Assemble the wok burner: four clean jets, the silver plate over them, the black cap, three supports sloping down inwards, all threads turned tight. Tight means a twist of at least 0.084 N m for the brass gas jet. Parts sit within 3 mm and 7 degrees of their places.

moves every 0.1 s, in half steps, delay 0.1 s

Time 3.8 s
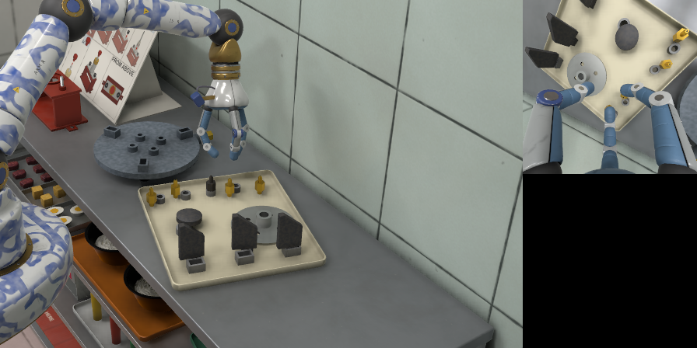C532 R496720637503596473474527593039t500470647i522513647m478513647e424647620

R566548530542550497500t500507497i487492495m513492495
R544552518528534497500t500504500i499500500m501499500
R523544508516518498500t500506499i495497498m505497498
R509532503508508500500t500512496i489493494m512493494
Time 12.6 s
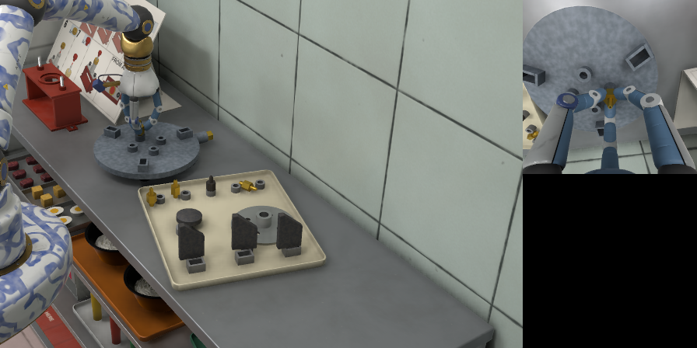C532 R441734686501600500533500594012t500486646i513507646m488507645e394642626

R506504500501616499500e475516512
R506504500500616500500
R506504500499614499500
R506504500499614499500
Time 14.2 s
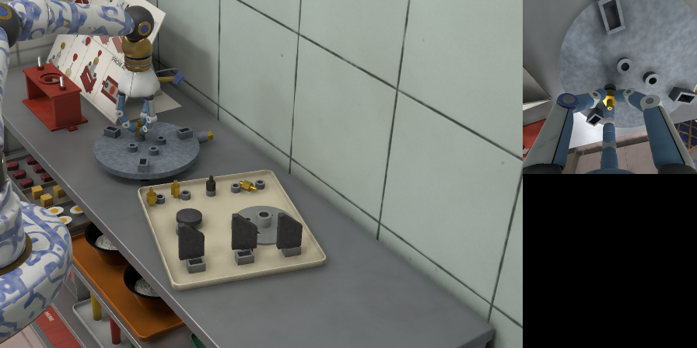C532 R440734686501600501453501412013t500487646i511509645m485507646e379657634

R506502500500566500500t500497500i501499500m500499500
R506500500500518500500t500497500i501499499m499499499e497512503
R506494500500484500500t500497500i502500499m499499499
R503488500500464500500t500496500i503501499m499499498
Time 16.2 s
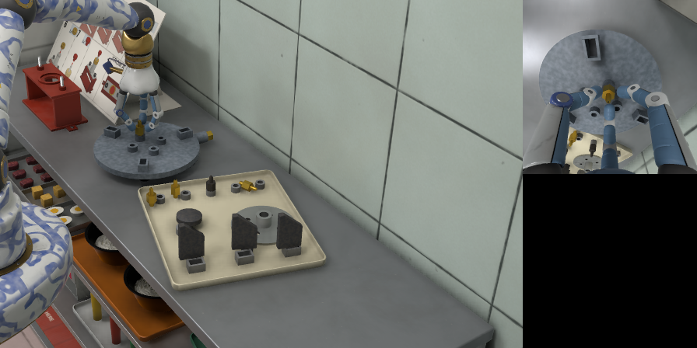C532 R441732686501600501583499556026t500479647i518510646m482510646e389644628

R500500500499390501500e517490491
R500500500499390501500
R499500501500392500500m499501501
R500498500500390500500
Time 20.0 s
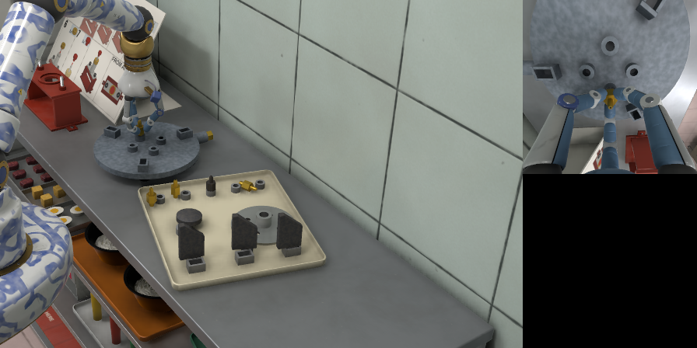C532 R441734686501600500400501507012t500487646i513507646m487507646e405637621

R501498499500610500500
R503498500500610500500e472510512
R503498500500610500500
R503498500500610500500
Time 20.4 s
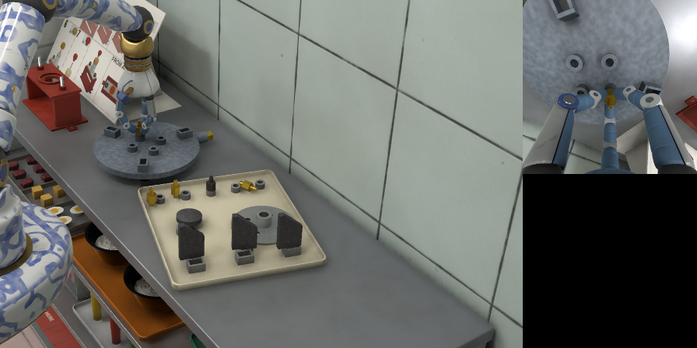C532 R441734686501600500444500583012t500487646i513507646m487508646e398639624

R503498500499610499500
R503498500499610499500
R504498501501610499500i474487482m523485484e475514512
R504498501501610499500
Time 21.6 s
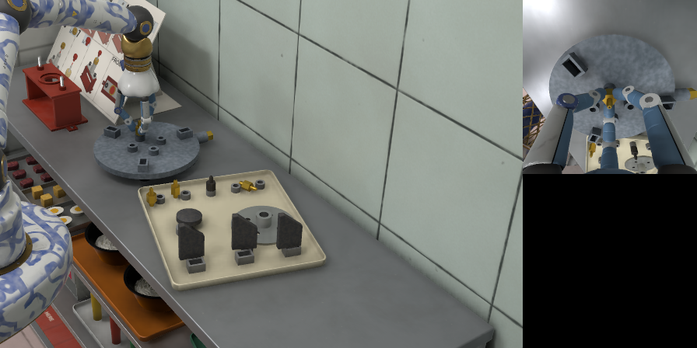C532 R440734686501600501597500474012t500486646i512506646m487506646e385649631

R507498498500610500500
R507498498500610500500
R507498498499612499500e486522509
R506498497499612499500t500521488i478487484m526488483
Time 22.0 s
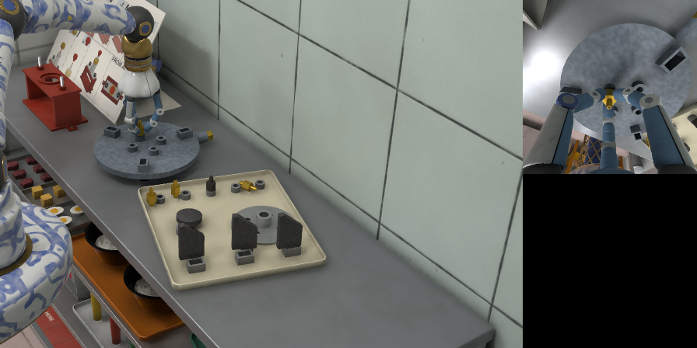C532 R440734686500600501548500413013t500486646i511507645m485505646e382653632

R506498497500610497500
R506496497501610499500e485522507
R507496498500610500500t500511495i489492493m514494493
R507496498500612500500t500499500i499500500m500499500
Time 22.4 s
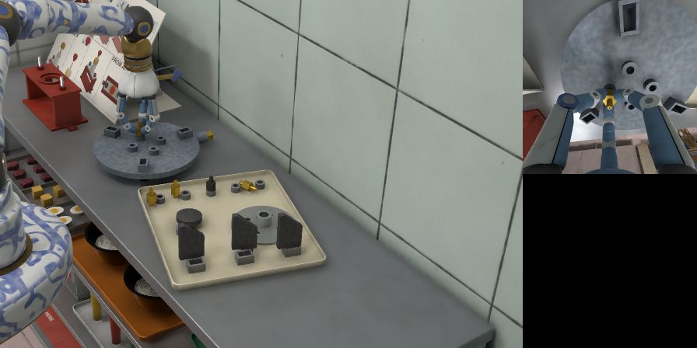C532 R440734686500600501470501405013t500487646i511508646m485506646e379657634

R507498498499584499500i501500500m499499500
R504498499t500497500m499499499
R504496499500498500500t500497500i502500499m500499499
R501492499500474500500t500497500i502500499m499499499
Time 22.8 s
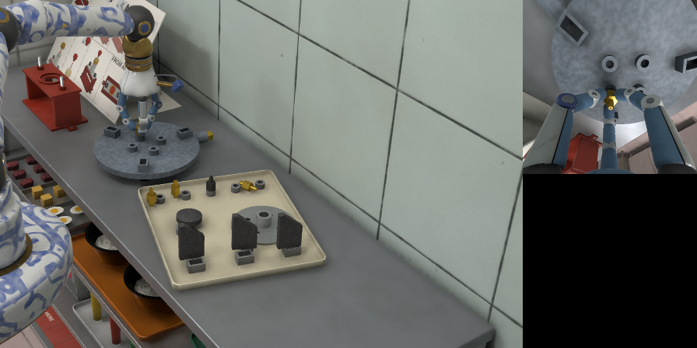C532 R441734686501600500430501429018t500485646i512510646m482508647e378659634

R501490499500450500500t500495500i505501500m499501499
R501492499500424500500m499502499e504488496
R501496499500406500500m500503500e506490497
R500498500500396500500
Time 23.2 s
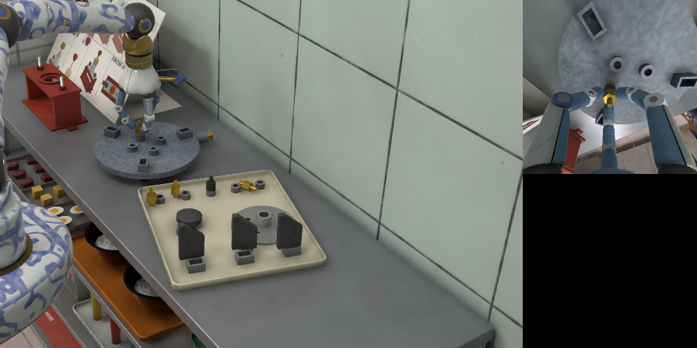C532 R441732686501600501458501409025t500480646i516510646m481509646e379656633

R500500500500392500500i501500500
R499500499500390500500
R499500499500390500500
R499500499500390500500e510484493
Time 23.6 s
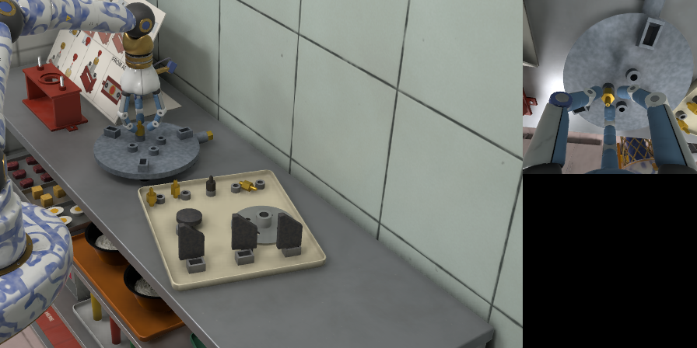C532 R441732686501600501544500410027t500479646i518510646m481511647e383651631

R500500500500390500500
R499500501500390500500
R500498500500392500500
R499498499500392500500e514484491
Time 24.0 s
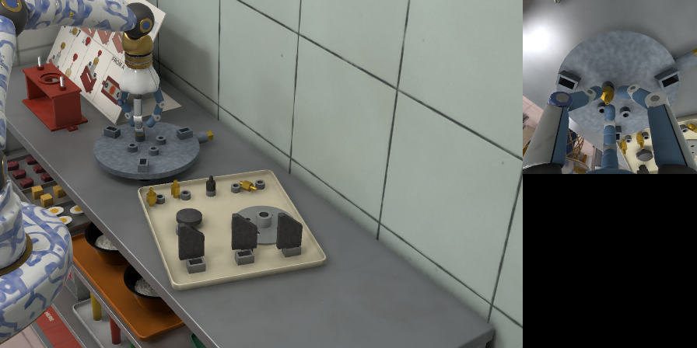C532 R441732686501600501595499469027t500479646i518510646m481511647e386647630

R499500499500390500500
R500500500500388500500
R500498500500390500500
R500498500500392500500e518486493
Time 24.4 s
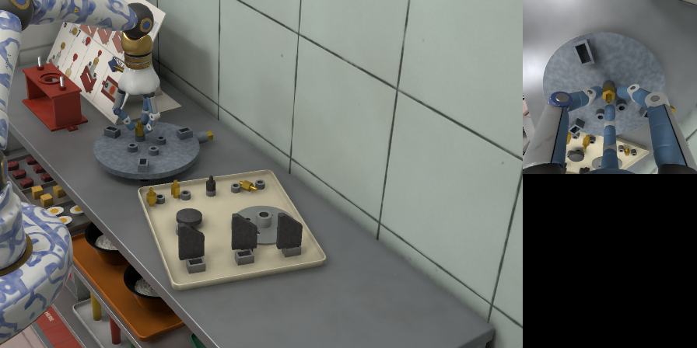C532 R441732686501600501592499538027t500479646i518510646m481511647e388644628

R499500499499392501500
R499500499499390501500
R500500500500390500500
R500500500500390500500e520490491
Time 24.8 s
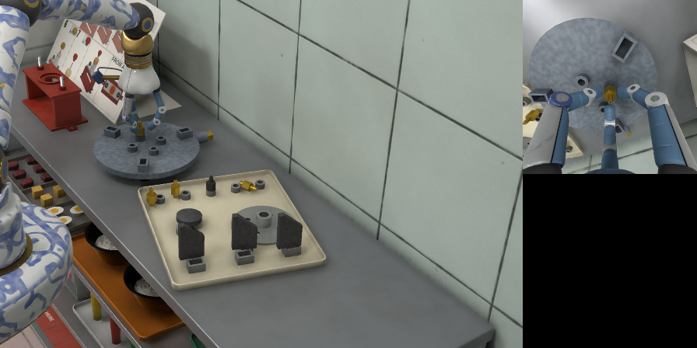C532 R441732686501600500537500593027t500479646i518510646m481511647e393641626

R500498500500390500500
R500500500500390500500
R500500500500390500500
R497498500500390500500e520492491
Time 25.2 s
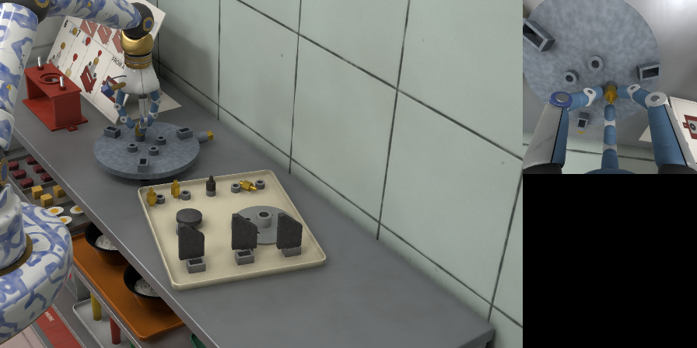C532 R441732686501600500450500586027t500479646i518510646m481511647e399638623

R497498500500390500500
R499500499500390500500
R501500499499390501500
R500500500499392501500e522496491
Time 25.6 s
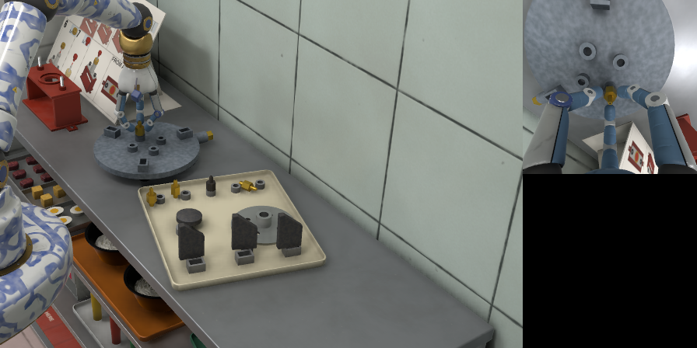C532 R441732686501600500403501523027t500479646i518510646m481511647e404637621

R500500500501392501500
R500500500501396501500
R500504500500414500500t500504500i496498500m504498500
R499506501500438500500
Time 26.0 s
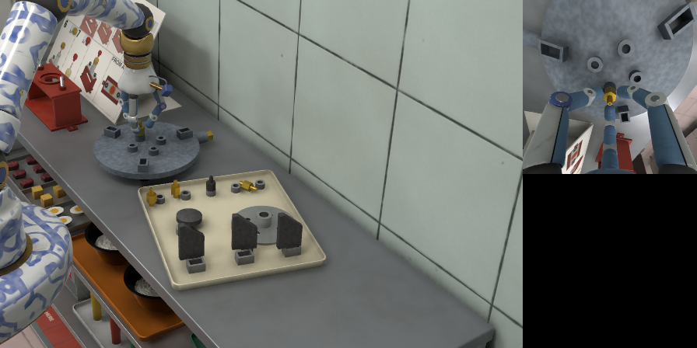C532 R441732686501600500414501450027t500479646i518510646m481511647e409636619

R497508500500460500500m505497500e503502500
R501506499500478500500t500504501i496498501m505497500
R500504500500490500500m505497500
Rt500502500i496497500m502499500
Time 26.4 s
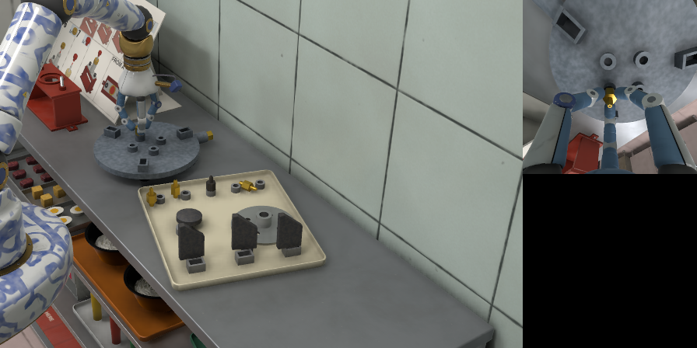C532 R441734686501600500430501429017t500484647i514508647m486508647e410636619

Rt500507496i490494494m510494494
Rt500514492i481489487m520489487
Rt500520488i474485480m527485480
Rm526485481
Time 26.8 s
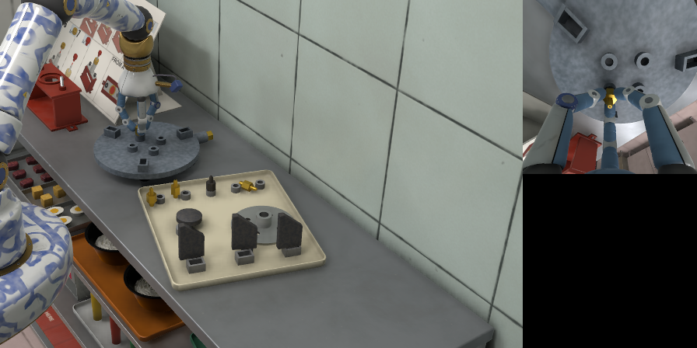C532 R441734686501600500430501428013t500486646i512507646m487507646e410636619

R500498500500504500500
R500498500500528500500i476486482
R501498499500556500500t500513493i482489488m519489488
R501500499500584500500t500514493
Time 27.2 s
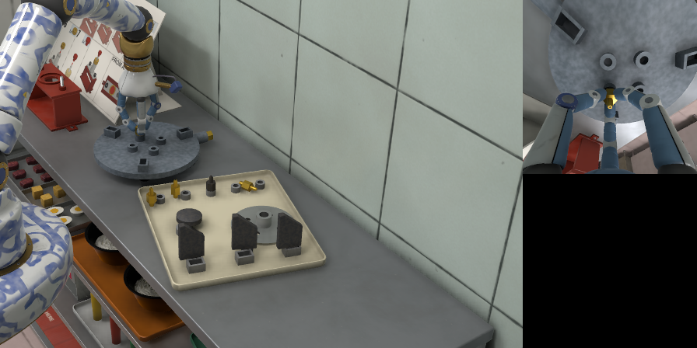C532 R441734686501600500425501434012t500486646i512507646m488507646e409637619

R501500499500600500500t500516491i479488485m522487485
R501500499500608500500t500518490i476486483m524486483e470504513
R501500499499610499500t500519489i475486482m525485482
R501500499499612499500
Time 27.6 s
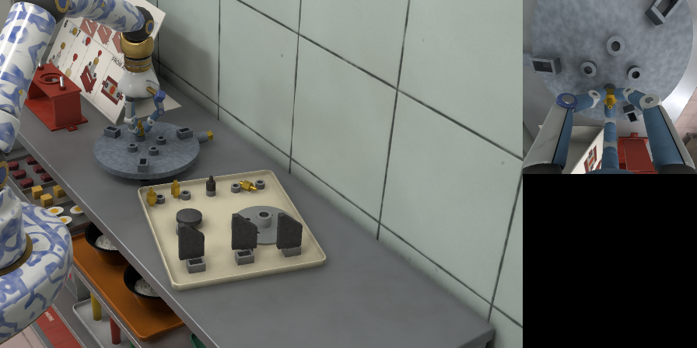C532 R441734686500600501400500506013t500486646i512507646m488507646e403637622

R503500500499612499500
R503500500499610499500
R503498500501610499500
R503498500501612499500e472510512
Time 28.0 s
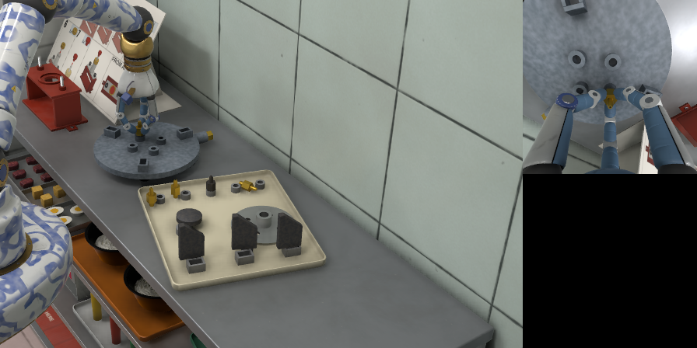C532 R441734686501600500436500577012t500486645i512507646m488507646e399639624

R504498499500612500500
R504500499499610499500
R504498499499610499500
R504498499500610500500e475516512
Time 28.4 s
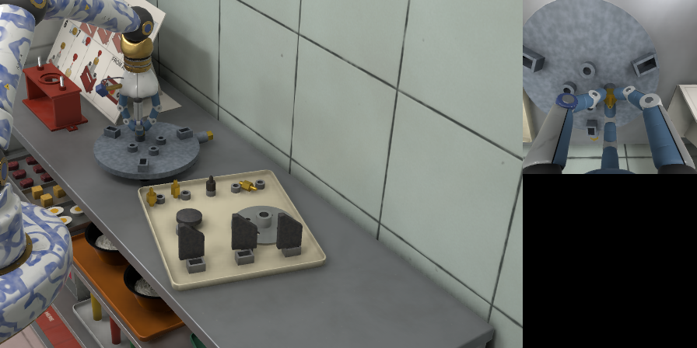C532 R441734686501600500511500599012t500486646i513507646m488508646e394641626

R504498499501612499500
R504498499500610497500
R504498499500610500500
R506498500500610500500
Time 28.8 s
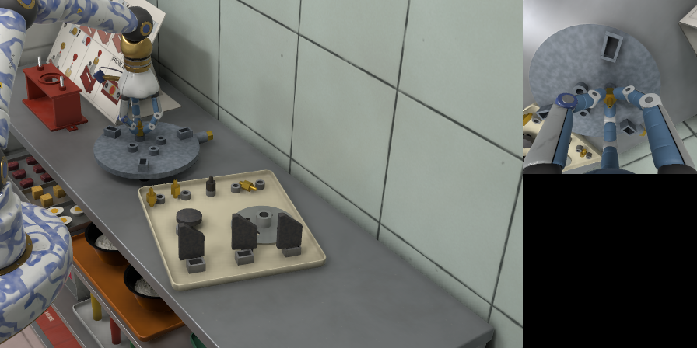C532 R440734686501600500573499568012t500486646i513506646m488507646e390644628

R506498500500610500500e480520512
R504498499500612497500
R504498499500610497500
R506498500500610500500
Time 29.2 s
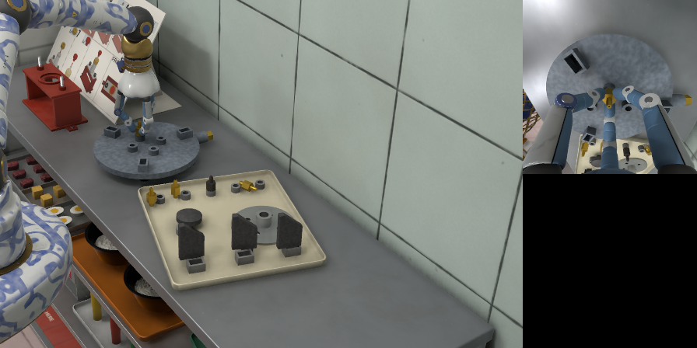C532 R440734686501600500600499494012t500485646i513506646m488506646e386648630

R506498500500612500500e486522509
R506498500501610499500
R506498500501612499500
R506498500500612500500e486524509
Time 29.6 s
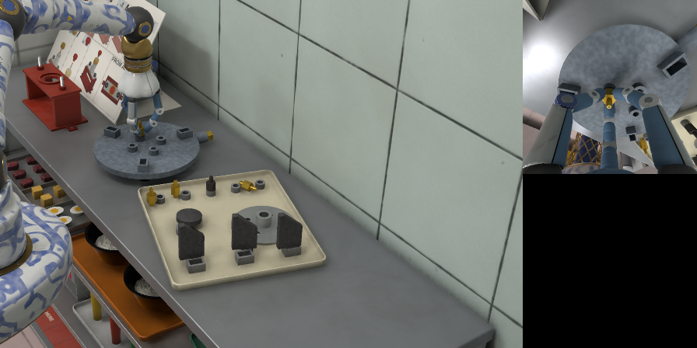C532 R440734686501600500565500424012t500485646i512506646m487506646e382652632

R507498498500610500500
R508498500500610497500
R508498500500610497500t500515492i481490487m520489487
R508498500500612500500t500505498i493496497m507496497e493522507
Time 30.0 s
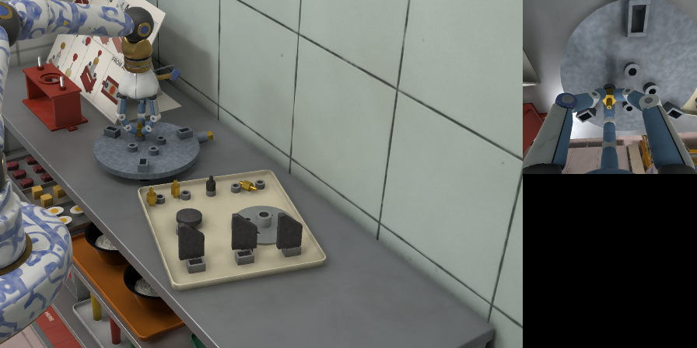C532 R440735686501600500479501402012t500486646i511507646m487507646e379657634

R507498498500604500500t500499500i501499500m501500500
R506498500500562500500t500498500i502499500m500500499
R504498499500516500500t500497500i502499499m500499499
R504494499500484500500t500496500i502500499m500498499
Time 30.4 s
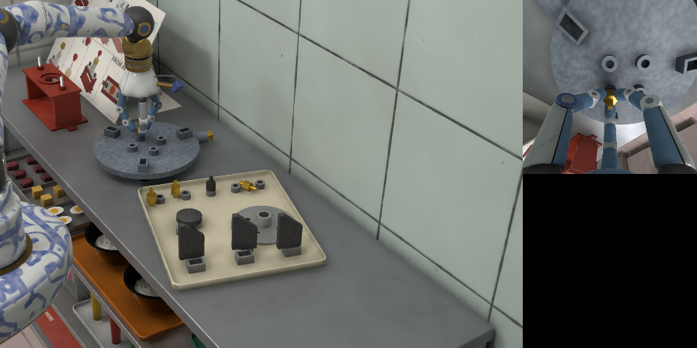C532 R441734686501600501430501429017t500485646i513509647m484510648e378659634

R503492500499464499500t500496500i503501499m499498498
R500492500499436499500i503501500
R500494500500414500500t500499500e506486494
R501496499500400500500
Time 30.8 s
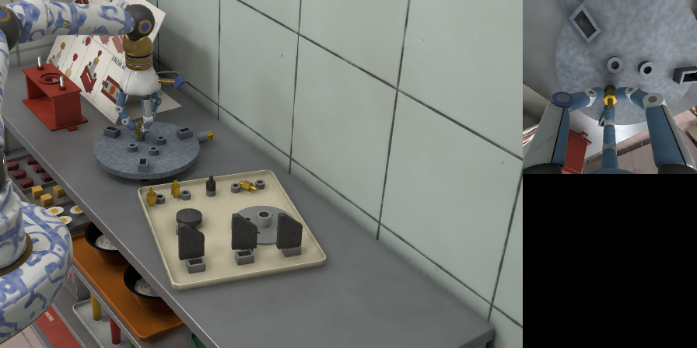C532 R441733686501600500457501410023t500481646i516509646m481509646e379656634

R501498499500394500500
R499498499500392500500e508482494
R499500499500394500500m502501500
R499500499500394500500i502501500m500501500
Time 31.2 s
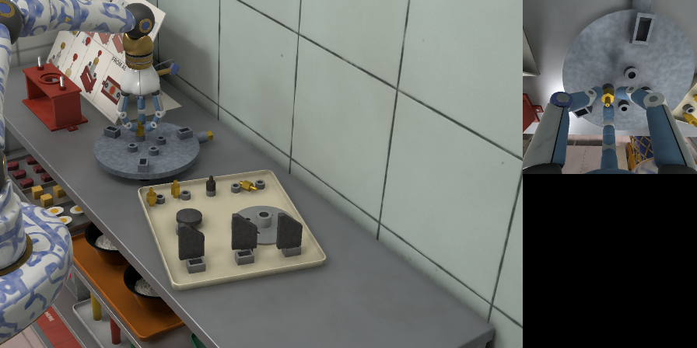C532 R441732686501600501532500405023t500481646i516509646m482509646e381652632

R500500500500392500500t500499501m500501501
R500500500500392500500i502501501m499501501e514484494
R499500501500394500500t500498501
R499500499499392501500t500499500m500501500
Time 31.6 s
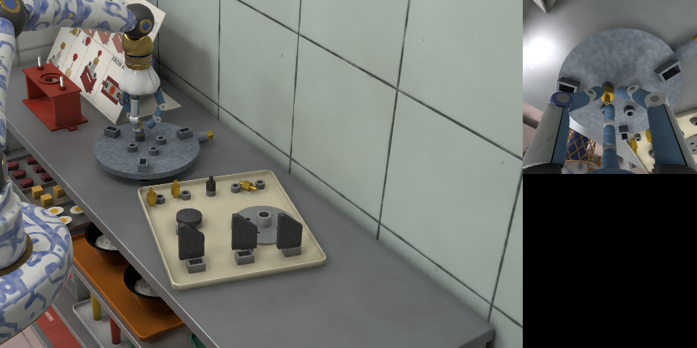C532 R441733686501600501590499456026t500479647i518510646m482510647e384648630

R501498499500392500500
R500498500500394500500e514486491
R497500500500394500500
R499500499500392500500
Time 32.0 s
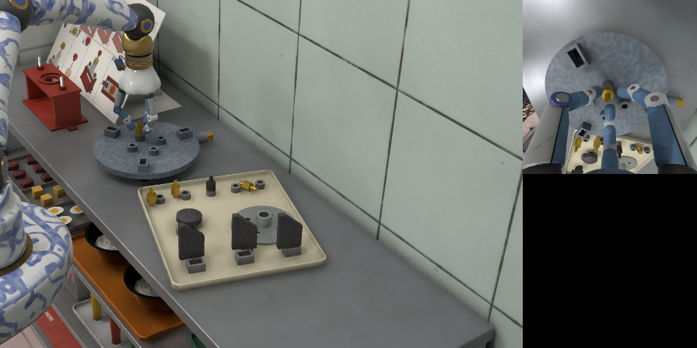C532 R441732686501600501595499532027t500479646i518511647m482511647e388645628

R501500499500392500500
R500498500500394500500
R499500501499394501500e518490493
R500500500499396501500
